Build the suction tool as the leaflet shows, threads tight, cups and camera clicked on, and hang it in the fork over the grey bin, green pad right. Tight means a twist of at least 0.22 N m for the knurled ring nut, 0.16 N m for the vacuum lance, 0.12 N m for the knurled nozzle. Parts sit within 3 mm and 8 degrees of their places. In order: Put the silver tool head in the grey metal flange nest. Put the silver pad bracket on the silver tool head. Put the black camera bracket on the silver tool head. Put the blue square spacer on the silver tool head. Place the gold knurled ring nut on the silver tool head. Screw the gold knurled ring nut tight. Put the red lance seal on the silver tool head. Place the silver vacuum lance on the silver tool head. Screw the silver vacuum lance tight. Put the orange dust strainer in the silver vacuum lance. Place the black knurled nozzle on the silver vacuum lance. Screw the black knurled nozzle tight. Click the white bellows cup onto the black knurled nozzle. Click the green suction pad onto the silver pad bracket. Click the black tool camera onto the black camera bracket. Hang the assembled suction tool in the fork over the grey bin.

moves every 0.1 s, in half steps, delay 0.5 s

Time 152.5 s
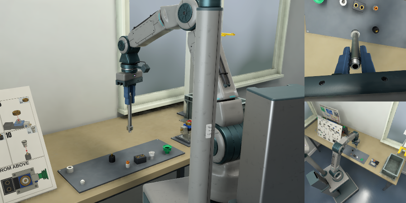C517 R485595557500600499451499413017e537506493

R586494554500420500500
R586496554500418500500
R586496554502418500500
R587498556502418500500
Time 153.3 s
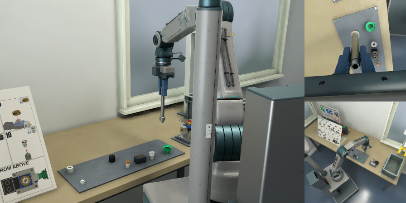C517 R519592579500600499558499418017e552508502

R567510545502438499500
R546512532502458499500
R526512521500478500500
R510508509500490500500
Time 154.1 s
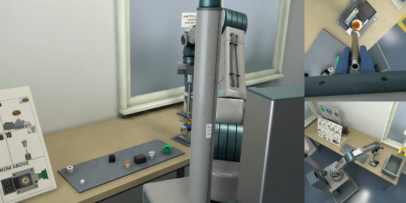C517 R547595597501600500600499492017e566517514

R501504506
R503508511
R504514515
R503516511
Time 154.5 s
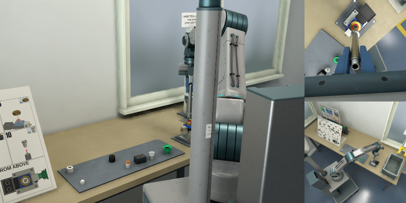C517 R547595597501600500600499493017e566517514

R502512507
R501508502
R500506500
R500506500
R500506500
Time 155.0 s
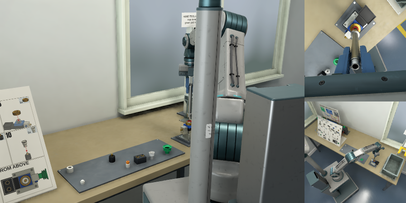C517 R548597599501600500600499493017e566519516

R500506500
R500508500
R500508500
hold
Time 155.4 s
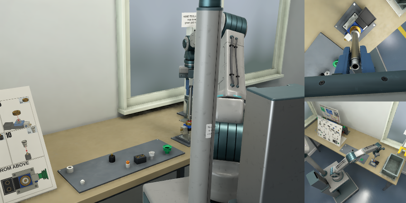C517 R548599600501600500600499493017e566519517

hold
hold
R500504500500532500500
R500504500500566500500
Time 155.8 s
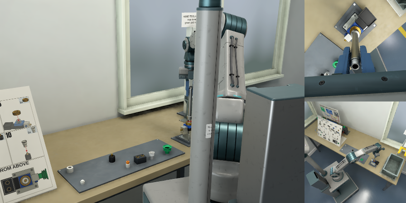C517 R548600600501600500600499493017e566520517

R500504500500598500500
R500504500500612500500
R500504500500620500500
R500504500500622500500
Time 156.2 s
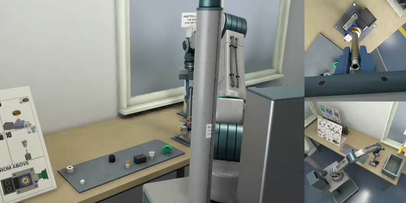C517 R548601600500600500599500487017e566520517

R500504500500622500500
R500504500500622500500
R500504500500622500500
R500504500500622500500
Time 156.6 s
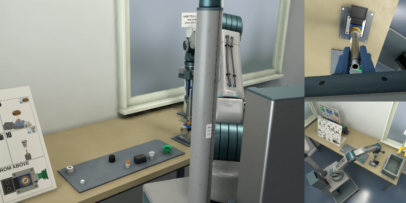C517 R548601600500600500566500425017e561519517

R500504500500620500500
R500504500500620500500
R500504500500622500500
R500504500500622498500
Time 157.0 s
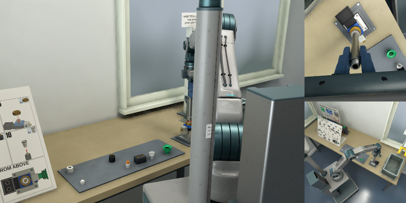C517 R548601600500600500489500401017e556518516

R500504500500622498500
R500504500502622500500
R500504500502622500500
R500504500500622500500
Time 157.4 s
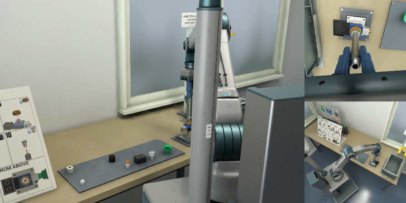C517 R548601600500600500420500441017e551518516

R500504500500622500500
R500504500500622500500
R500504500502622500500
R500504500502622500500
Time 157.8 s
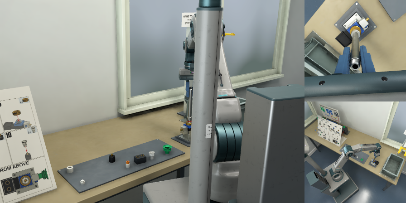C517 R548601600501600501402500519017e546518515

R500504500502622500500
R500504500500622500500
R500504500500622500500
R500504500500622500500
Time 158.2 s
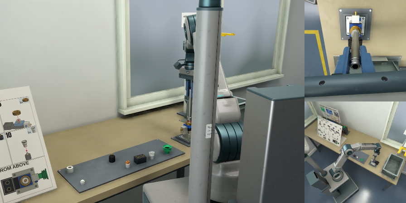C517 R548601600501600500448500585017e540519516

R500504500500622500500
R500504500502622499500
R500504500502622499500
R500504500500620500500e462520505
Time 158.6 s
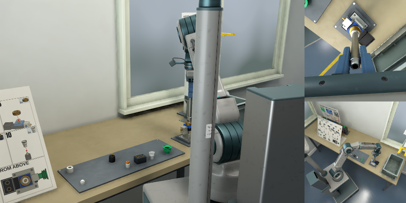C517 R548601600501600500528500596017e535521516

R500504500500608500500
R498504500500588500500
R498504500500554500500
R500504500500524500500
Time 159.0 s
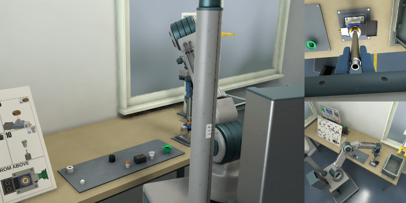C517 R548601600501600500590499544017e529523516

hold
hold
R498504500500500498514
R498504500500500498510
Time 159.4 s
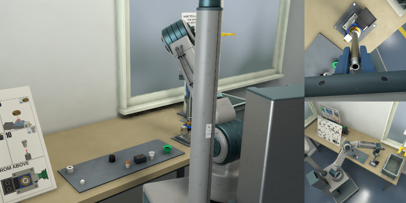C517 R548601600500600500599500486017e524526517

hold
hold
R502500500500494500500
R500500500500468500500
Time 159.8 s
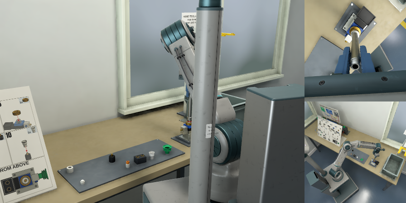C517 R548601600500600500599500483028e524526517

R500498500500438500500
R500498498498410500500
R502498500498394500500
R502498500498386500500
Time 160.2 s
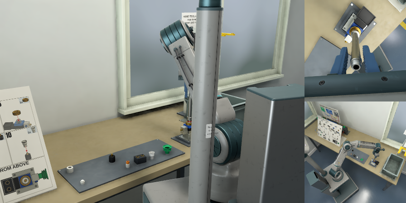C517 R548602600501600500599499484027e523526517

R500498500500384502500
R500498498500384502500
R500500500500384500500
R500498500498384500500
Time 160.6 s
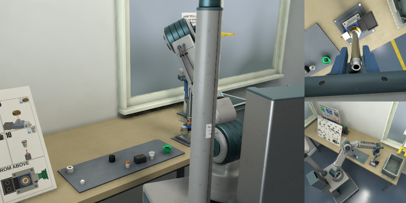C517 R548601600501600500592499538027e527524517

R500498500498384500500
R502498500498386500500
R500500500500386500500
R500500500500384500500
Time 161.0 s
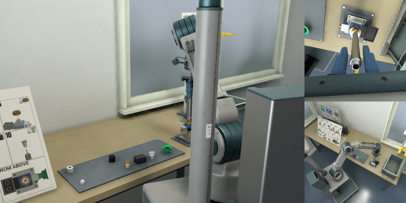C517 R548601600501600500537499593027e534521516

R500500500500384500500
R500498500498384500500
R500500500498384500500
R500500500498384500500
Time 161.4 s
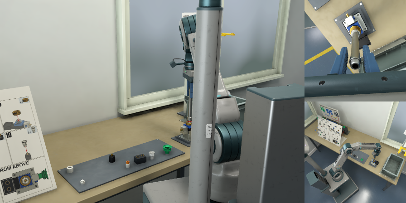C517 R548601600501600500459500591027e539519516

R502500499500384500500
R500500500500384500500
R500500500500384500500
R500500502498384500500
